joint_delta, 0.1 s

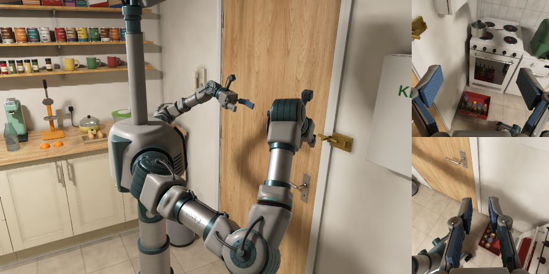R joints 71 55 -23 117 -86 84 9, 466 -204 1432, 55 62 -56, 75 -66 1, 23. L joints 13 81 18 126 -51 48 -22, 403 249 1420, 49 -84 -24, -85 -52 5, 96. Torso joints 521. Base. Camera 71 -992 1735, 12 94 -33, 99 -13 0

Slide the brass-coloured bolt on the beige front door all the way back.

R534438435497419499560478 L411432588532401504616500 B500500500
